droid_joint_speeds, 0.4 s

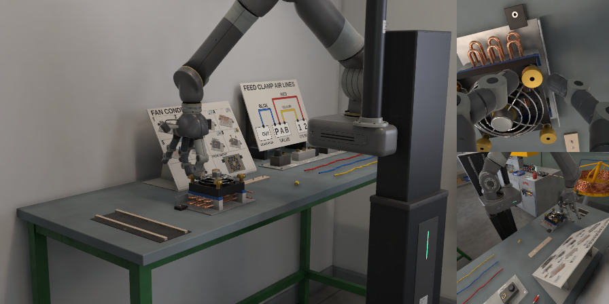R joints -78 40 -36 108 20 50 20, 399 396 107, 0 0 -100, 99 -17 0, 29, tips 0 -28 176, 30 125 157, 0 25 178, -30 124 158. Torso joints 849. Base. Camera -866 1416 466, 72 -67 -18, -68 -73 0

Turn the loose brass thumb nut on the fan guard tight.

[0.04, 0.04, 0.04, 0.00, 0.05, -0.05, -0.03, 0.81, 0.000, 0.000, 0.000, 0.000, 0.000, 0.000, 0.000, 0.000, 0.000, 0.000, 0.002, -0.002, 0.000, 0.000, 0.000, 0.000]
